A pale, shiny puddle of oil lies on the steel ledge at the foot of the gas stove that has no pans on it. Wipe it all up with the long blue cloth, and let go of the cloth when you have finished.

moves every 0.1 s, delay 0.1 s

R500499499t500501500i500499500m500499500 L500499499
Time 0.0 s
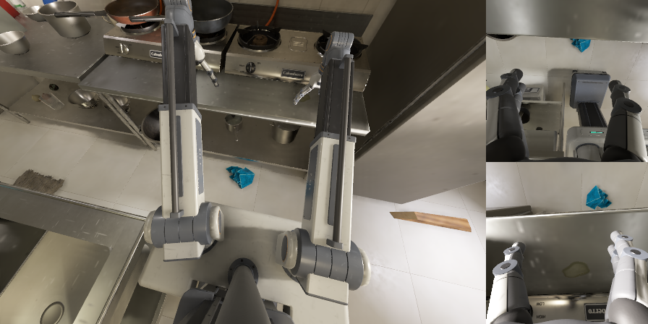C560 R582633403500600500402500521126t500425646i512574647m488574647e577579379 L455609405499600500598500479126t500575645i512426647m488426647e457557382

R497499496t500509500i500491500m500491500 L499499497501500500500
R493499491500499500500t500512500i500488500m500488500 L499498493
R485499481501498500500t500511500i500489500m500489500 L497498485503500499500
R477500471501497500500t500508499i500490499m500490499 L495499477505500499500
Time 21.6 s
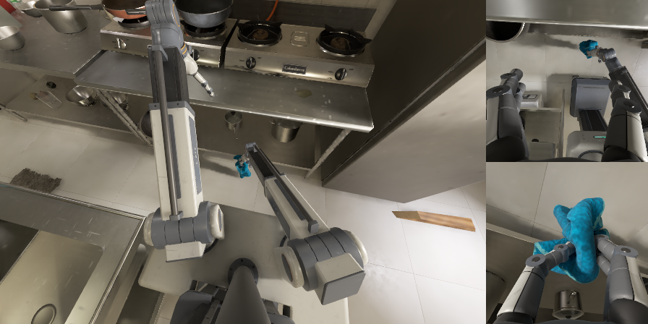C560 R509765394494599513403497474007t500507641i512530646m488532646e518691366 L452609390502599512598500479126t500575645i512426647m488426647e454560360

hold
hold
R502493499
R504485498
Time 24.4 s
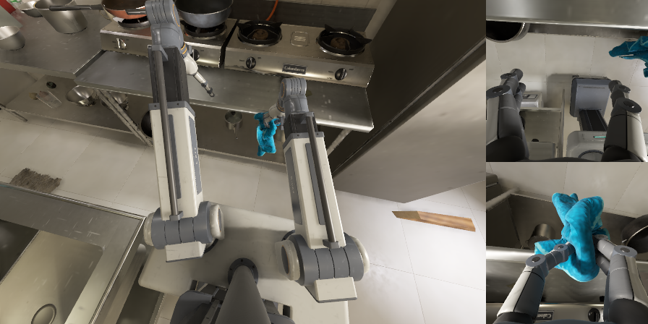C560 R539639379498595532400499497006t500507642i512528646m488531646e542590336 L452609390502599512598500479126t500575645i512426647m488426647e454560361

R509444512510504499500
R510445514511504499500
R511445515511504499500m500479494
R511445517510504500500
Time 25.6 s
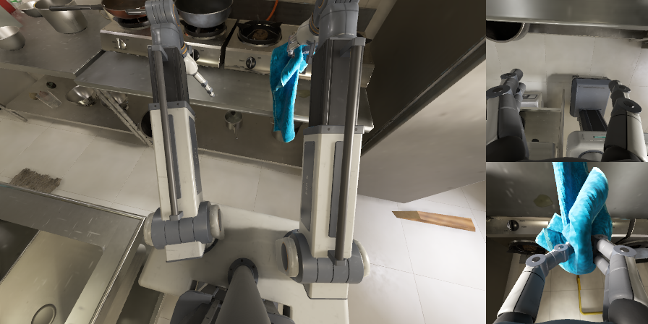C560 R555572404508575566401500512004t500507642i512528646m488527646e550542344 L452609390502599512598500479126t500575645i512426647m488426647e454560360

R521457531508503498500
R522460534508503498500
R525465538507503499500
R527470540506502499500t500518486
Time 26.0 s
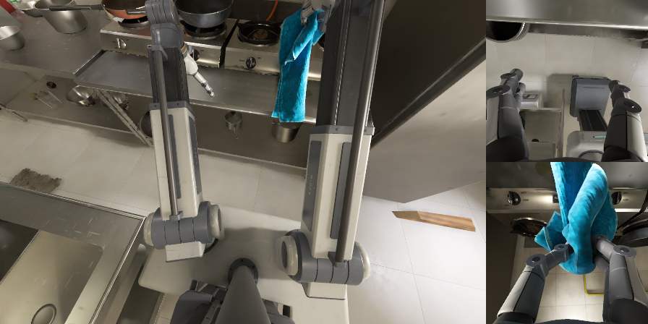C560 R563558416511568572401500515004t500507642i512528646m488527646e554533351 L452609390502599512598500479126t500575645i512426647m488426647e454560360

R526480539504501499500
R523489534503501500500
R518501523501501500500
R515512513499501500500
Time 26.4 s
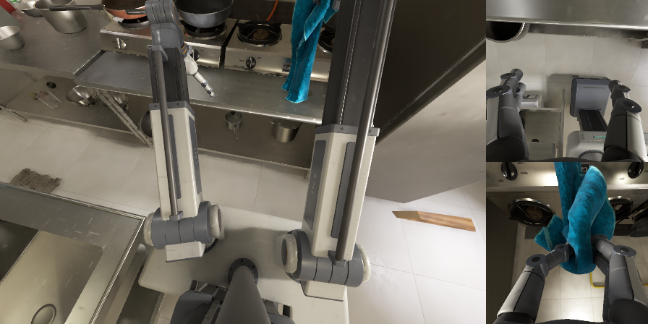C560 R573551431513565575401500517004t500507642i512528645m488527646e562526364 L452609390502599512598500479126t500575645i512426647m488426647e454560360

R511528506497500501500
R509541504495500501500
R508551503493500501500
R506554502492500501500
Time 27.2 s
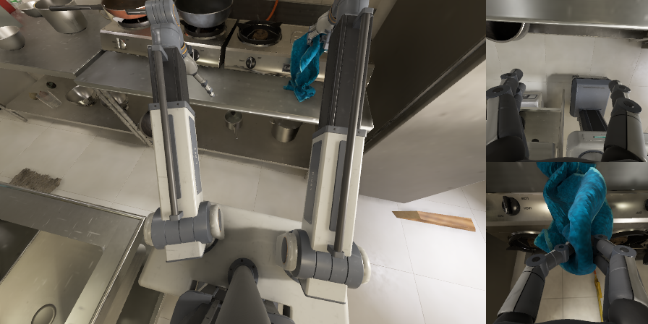C560 R579588436511577563401500517004t500507642i512528646m488527646e569549374 L452609390502599512598500479126t500575645i512426647m488426647e454560360

R503556501492500501500
R502556500492500501500
R502556500492500502500
R502556500491500502500
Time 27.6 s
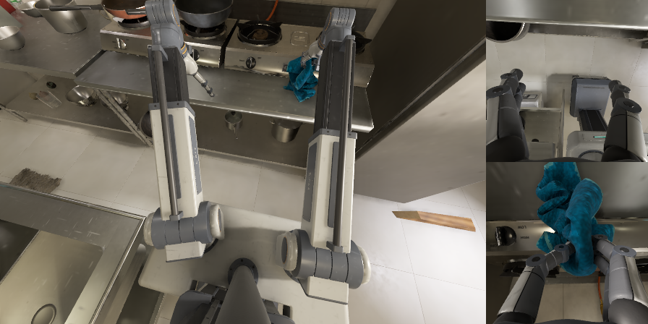C560 R580611436510584554401500517004t500507642i512528646m488527646e570566379 L452609390502599512598500479126t500575645i512426647m488426647e454559360

R502552500492500502500
R501545500493500501500
R500532500495500501500
R500520500
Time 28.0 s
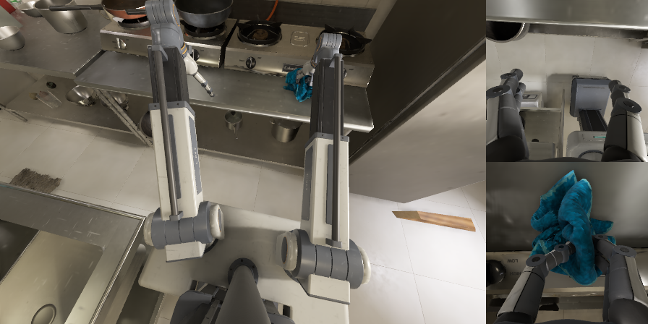C560 R580632436508589545401500517004t500507642i512528646m488527646e572581384 L452609390502599512598500479126t500575645i512426647m488426647e454560360

R500509499
R501505499499500500500
Rt500517487 L500499500
hold
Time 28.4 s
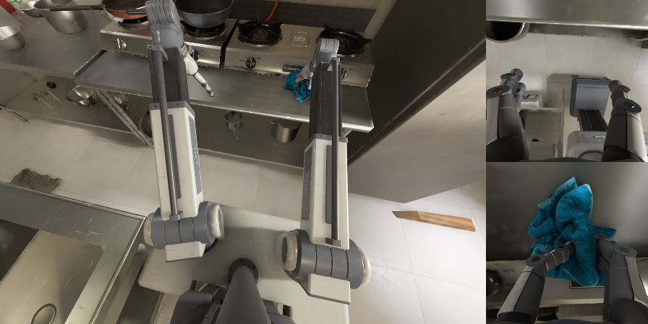C560 R581635437507590544401500517004t500507641i512528645m488527645e572585386 L452609390502599512598500479126t500575645i512426647m488426647e454560361

hold
R502501499
R509502498499501500500
R517502496
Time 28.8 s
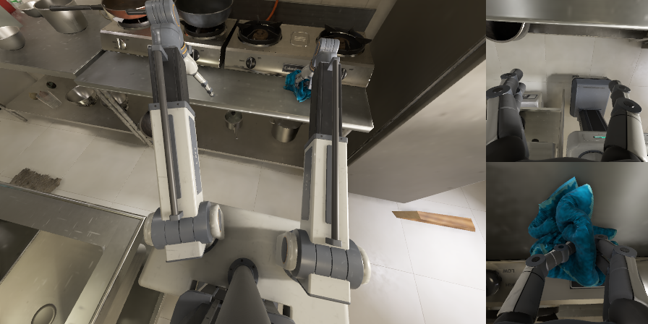C560 R581635436507590544401500517004t500507641i512528645m488527645e573585386 L452609390502599512598500479126t500575645i512426647m488426647e454560361

R525502494499501499500
R529501493500501499500
R532501493
R531502493
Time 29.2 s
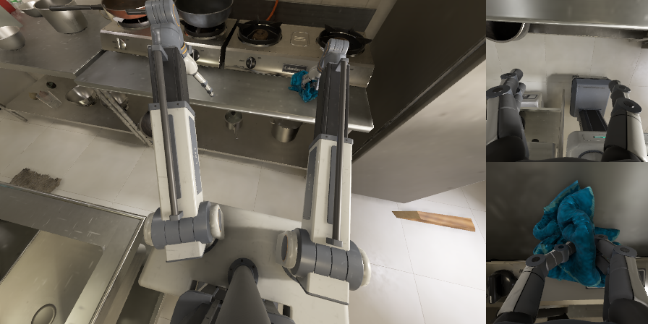C560 R590635434508590543402500518004t500507641i512528645m488527645e579585384 L452609390502599512598500479126t500575645i512426647m488426647e454560361

R528502497
R521502502
R504501508
R485502512
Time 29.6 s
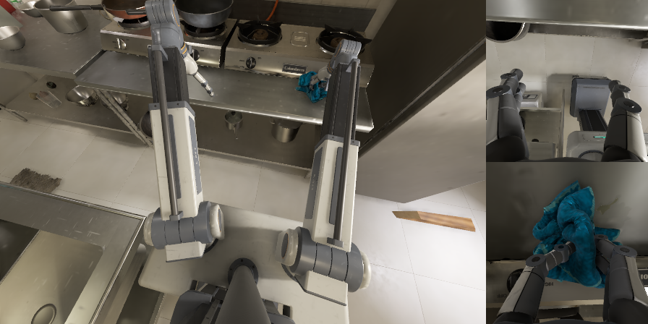C560 R599635434507590543402500518004t500507641i512528645m488527645e588585384 L452609390502599512598500479126t500575645i512426647m488426647e454560361

R468502513
R460501511
R455500510
R456501508
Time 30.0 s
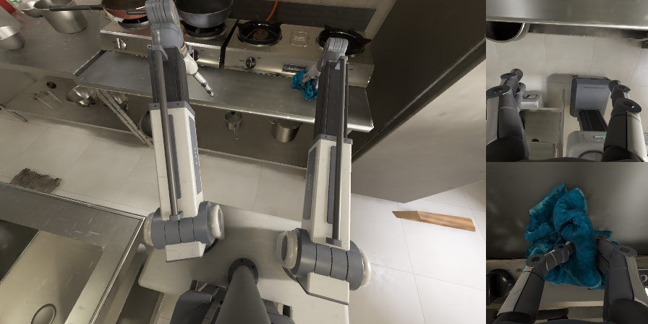C560 R587635438508590543402500518004t500507641i512528645m488527645e579585388 L452609390502599512598500479126t500575645i512426647m488426647e454560361

R460501502
R469501493
R490500484
R512500480
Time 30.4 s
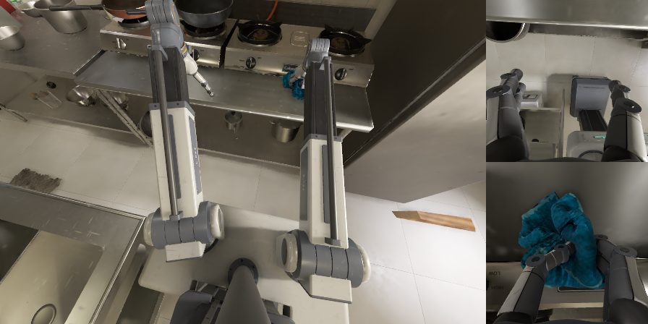C560 R574636438508590543402500518004t500507641i512528645m488527645e567586388 L452609390502599512598500479126t500575645i512426647m488426647e454559361

R530499482
R539500487
R543500490
R542501492
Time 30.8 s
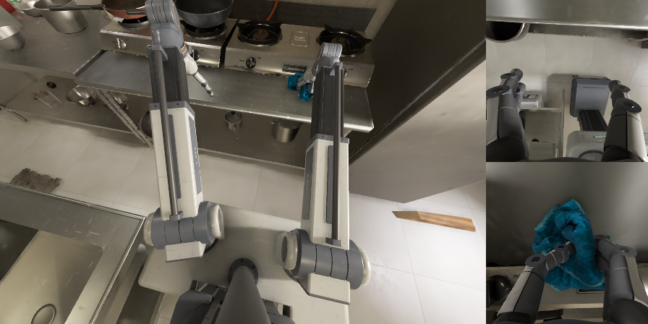C560 R585637432508590543402500518004t500507641i512528645m488527645e574587381 L452609390502599512598500479126t500575645i512426647m488426647e454559361

R538501499
R529502507
R509503515
R487503519
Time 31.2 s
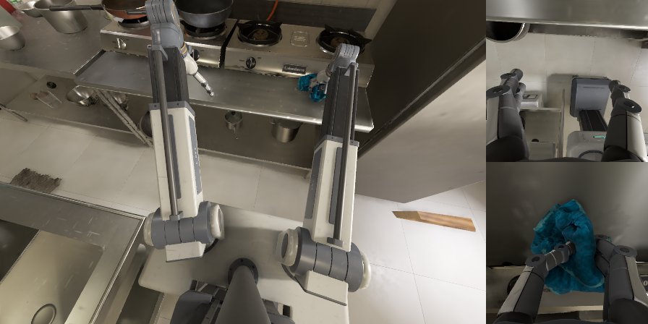C560 R599638432508590543402500518004t500507641i512528645m488527645e587587382 L452609390502599512598500479126t500575645i512426647m488426647e454559361

R468502517
R460500513
R456500510
R457501508
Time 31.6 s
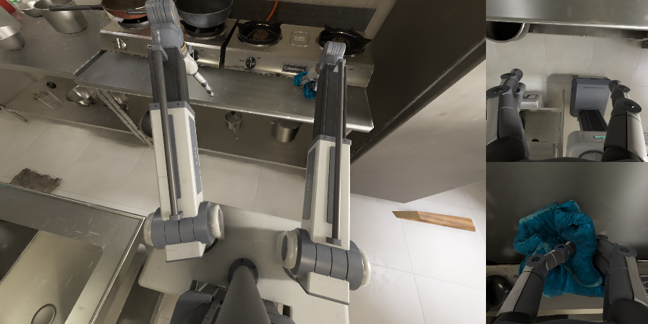C560 R585638439508590543402500518004t500507641i512528645m488527645e576588389 L452609390502599512598500479126t500575645i512426647m488426647e454559361

R460502504
R469501500
R491501496
R513501493
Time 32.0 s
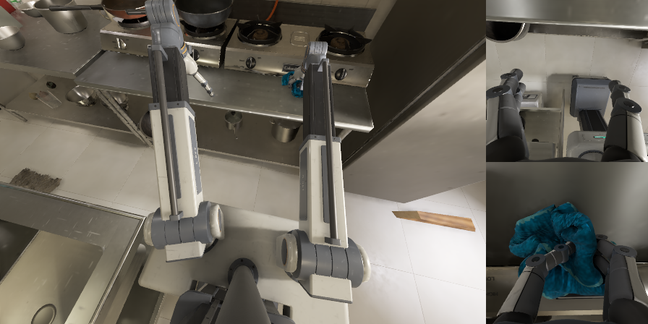C560 R574639440508590543402500518004t500507641i512528645m488527645e566588389 L452609390502599512598500479126t500575645i512426647m488426647e454559361

R531501490
R540501487
R545501486
R546501485
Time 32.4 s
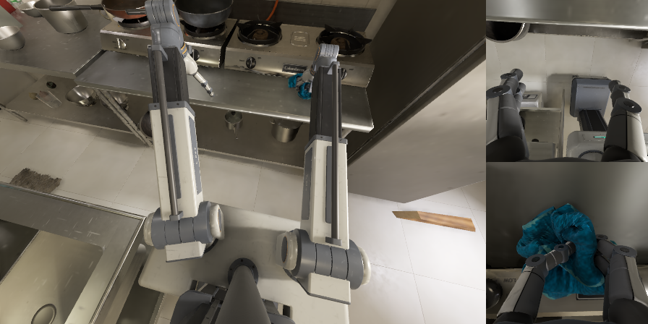C560 R586640436508590543402500518004t500507641i512528645m488527645e574589386 L452609390502599512598500479126t500575645i512426647m488426647e454559361

R547501484
R546502483
R546502481
R545501480
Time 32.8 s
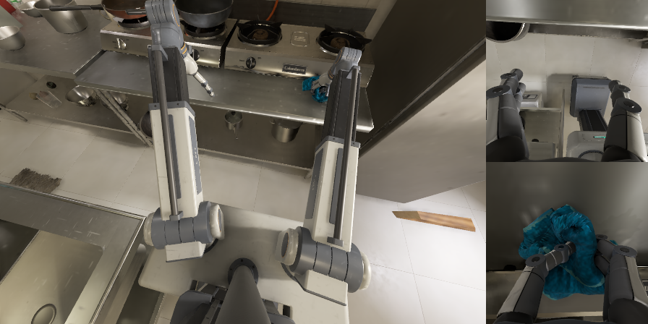C560 R604640430508590543402500518004t500507641i512528645m488527645e590589381 L452609390502599512598500479126t500575645i512426647m488426647e454560361

R545501480
R544502480
R541502481
R536502483
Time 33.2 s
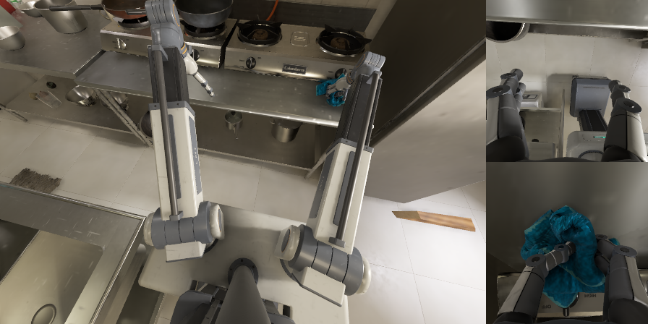C560 R621640423508590543402500518004t500507641i512528645m488527645e604590375 L452609390502599512598500479126t500575645i512426647m488426647e454560361

R527502488
R518502492
R509501496
hold
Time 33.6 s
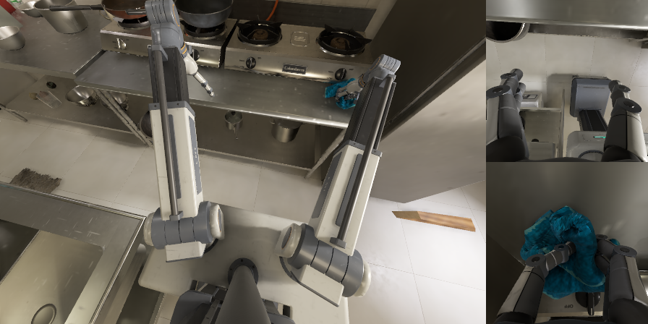C560 R630640419508590543402500518004t500507641i512528645m488527645e614590371 L452609390502599512598500479126t500575645i512426647m488426647e454560361

hold
R501502499
hold
hold
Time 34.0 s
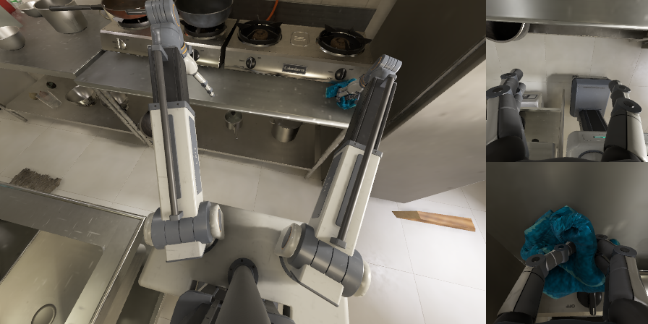C560 R631640419508590543402500518004t500507641i512528645m488527645e615590370 L452609390502599512598500479126t500575645i512426647m488426647e454560361

hold
R500498499
R501496499t500503496i500491498m500490498
R501495499t500471505i500508501m500508501
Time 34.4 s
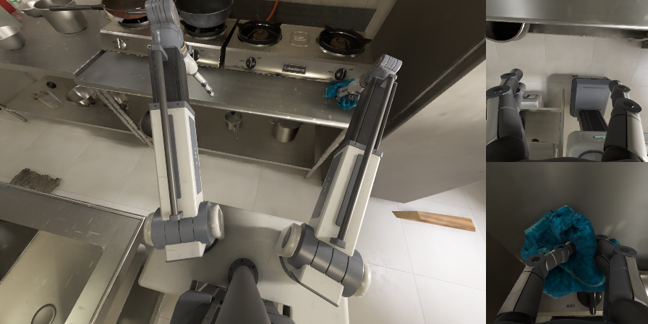C560 R631640418508590543402500518004t500507641i512528645m488527645e614590370 L452609390502599512598500479126t500575645i512426647m488426647e454560361

R501494499t500451505i500521501m500521501
R500493499t500445504i500524501m500525501
R499491499t500454498m500518500
R498489496i500507500
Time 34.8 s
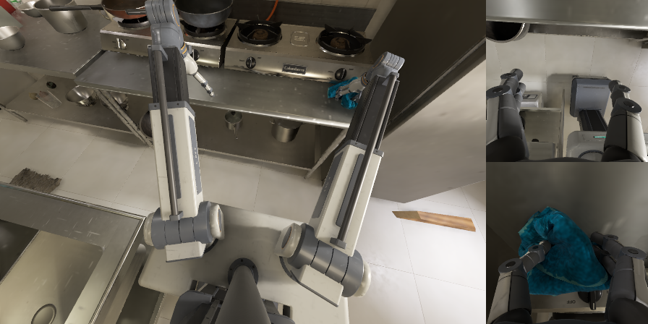C560 R631638418508590543402500518072t500458647i512547647m488546647e614588370 L452609390502599512598500479126t500575645i512426647m488426647e454559361

R497486493499500500500t500494499m500502500
R495480489498500500500t500503501
R493474487498500501500t500506501
R491467483497500501500
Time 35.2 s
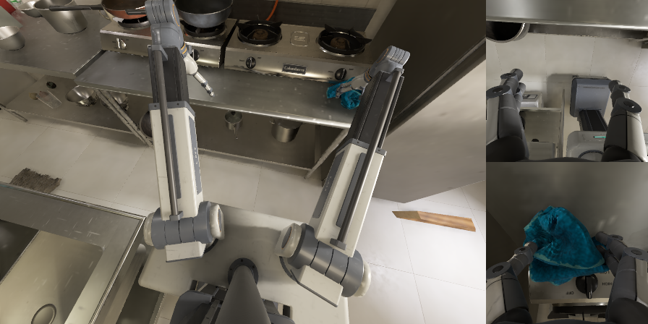C560 R629632415508591541402501518088t500446645i512551647m488551647e613583369 L452609390502599512598500479126t500575645i512426647m488426647e454559361

R491463479497500501500
R490461478497500500500
R491463479497500500500
R492469483497500501500
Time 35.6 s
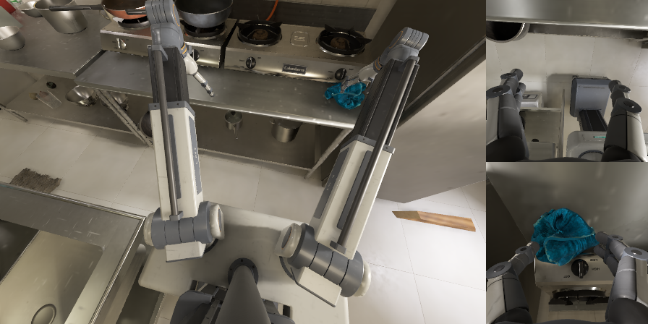C560 R626618407507592538402501518086t500448645i512551647m488551647e611571364 L452609390502599512598500479126t500575645i512426647m488426647e454559361

R494475487497500501500
R496483491
R498489494
R499494497
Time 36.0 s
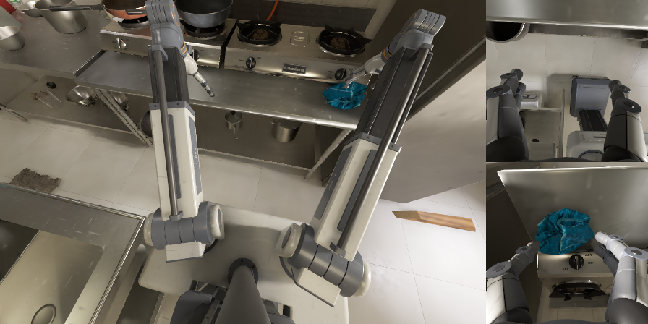C560 R623609403507593535402500518086t500448645i512551647m488551647e609562361 L452609390502599512598500479126t500575645i512426647m488426647e454559361

hold
hold
R500499499
hold
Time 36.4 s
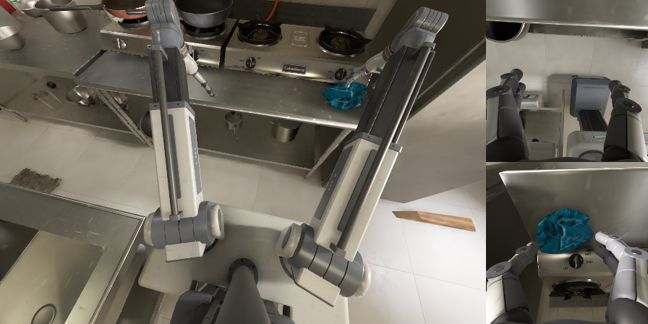C560 R623608402507593535402500518086t500448645i512551647m488551647e609561360 L452609390502599512598500479126t500575645i512426647m488426647e454559361

hold
hold
hold
hold
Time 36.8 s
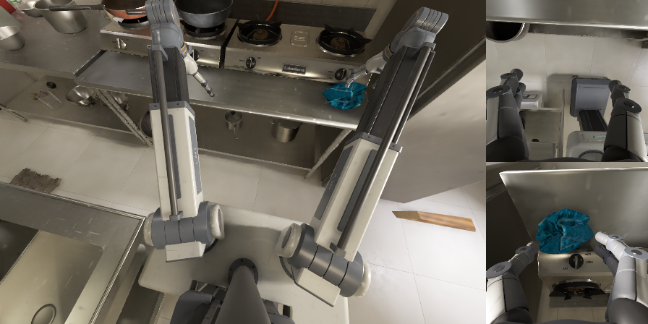C560 R623609402507593535402500518086t500448645i512551647m488551647e609561360 L452609390502599512598500479126t500575645i512426647m488426647e454559361

hold
hold
hold
hold
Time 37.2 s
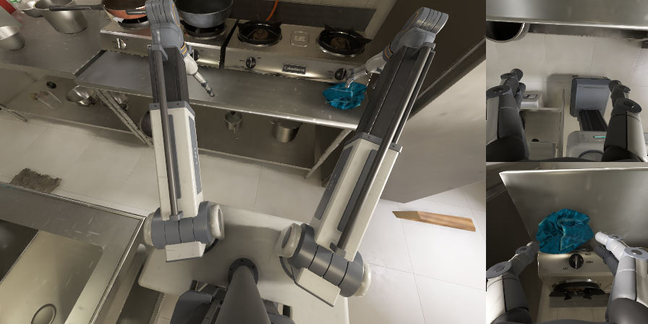C560 R623609402507593535402500518086t500448645i512551647m488551647e609561360 L452609390502599512598500479126t500575645i512426647m488426647e454559361

hold
hold
hold
hold
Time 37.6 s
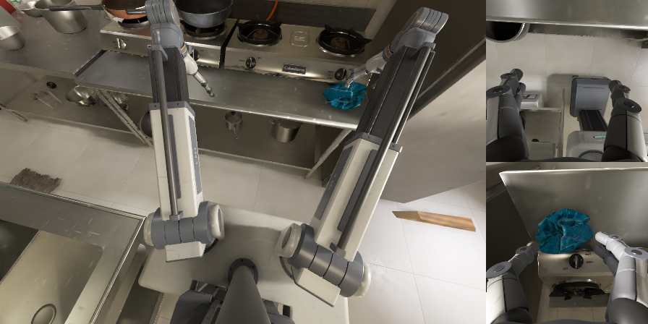C560 R623609402507593535402500518086t500448645i512551647m488551647e609561360 L452609390502599512598500479126t500575645i512426647m488426647e454560361

hold
hold
hold
hold
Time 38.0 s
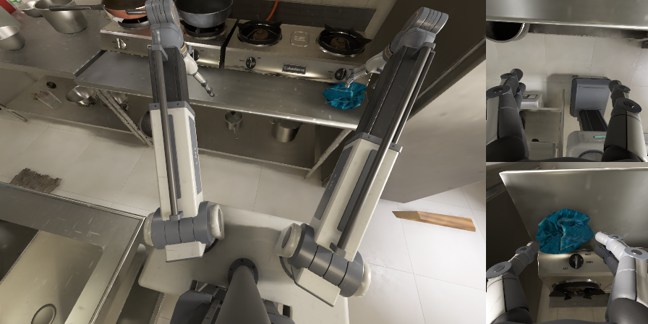C560 R623609402507593535402500518086t500448645i512551647m488551647e609561360 L452609390502599512598500479126t500575645i512426647m488426647e454559361

done
